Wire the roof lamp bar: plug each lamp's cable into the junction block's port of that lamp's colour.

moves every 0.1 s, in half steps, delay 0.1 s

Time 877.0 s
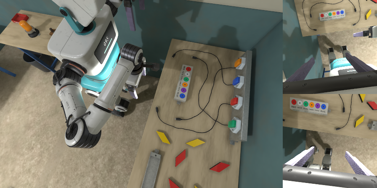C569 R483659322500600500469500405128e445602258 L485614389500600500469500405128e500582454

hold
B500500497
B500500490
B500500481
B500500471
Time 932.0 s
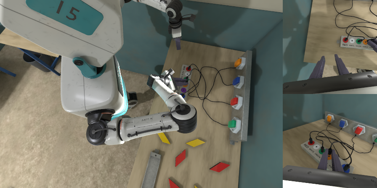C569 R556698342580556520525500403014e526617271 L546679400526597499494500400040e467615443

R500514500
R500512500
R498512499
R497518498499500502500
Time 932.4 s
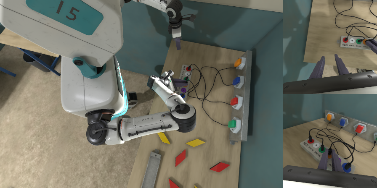C569 R556700342580556520525500403014e526619272 L546679400526597499494500400040e467615443

R496526500498500506500
R496534500
R494540498498500511500
R494534498
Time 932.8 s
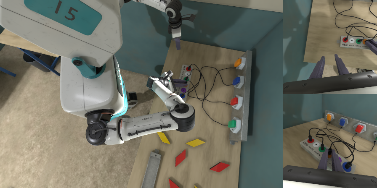C569 R556702342581555520524500403014e526621273 L546679400526597499494500400040e467615443

R494528498
R496522500
R496516500497498508500
R497508501
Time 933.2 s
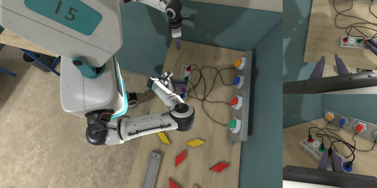C569 R556703342581555520524500403014e526621273 L546679400526597499494500400040e467615443

R498502499500498504500
R498498499
hold
R500496500
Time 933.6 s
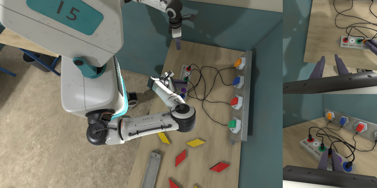C569 R556703342580556521525500403014e526621272 L546679400526597498494500400040e467615443

hold
hold
R500496500499500497512
hold
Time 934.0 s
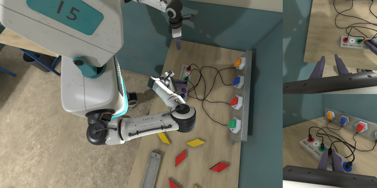C569 R556703342579557521525500403014e526620272 L546679400526597498494500400040e467615443

hold
R500496500500500500500
hold
hold
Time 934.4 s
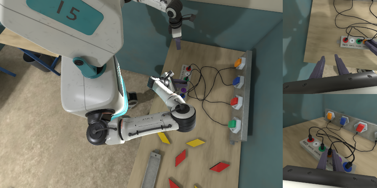C569 R556702342580556520525500403026e526620272 L546679400526597499494500400040e467615443

R489502498
R477500495
R469488492498500506500
R468466491495500518500
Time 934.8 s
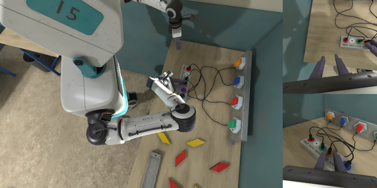C569 R554702341580557520525500403026e526620272 L546679400526597499494500400040e467615443

R472444491493502529511
R474432493492502535500
R479436496491500532514
R485450497493500526500
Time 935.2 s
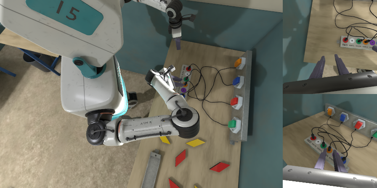C569 R547691339568572517524500403032e525609265 L546679400526597498494500400040e467615443

R491468499496500521500
R494486501497500515500
R498496499
R500500500499500502500
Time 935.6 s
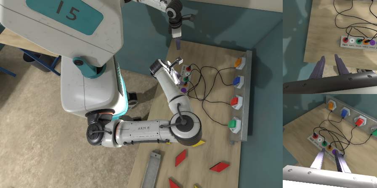C569 R544683339555582514524500403040e524603260 L546679400526597498494500400040e467615443

hold
R500500500
hold
hold
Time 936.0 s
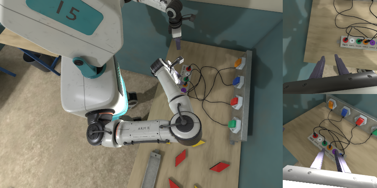C569 R544683339554583514524500403040e524603260 L546679400526597499494500400040e467615443

hold
hold
hold
hold
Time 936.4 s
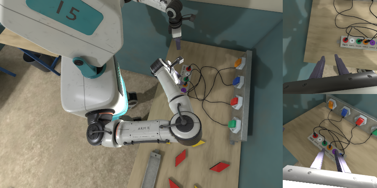C569 R544683339554583514524500403040e524603260 L546679400526597499494500400040e467615443

hold
hold
hold
hold
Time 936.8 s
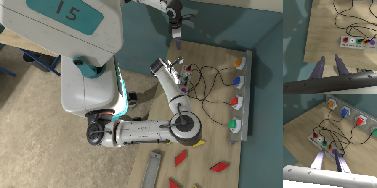C569 R544683339554583514524500403040e524603260 L546679400526597499494500400040e467615443

done
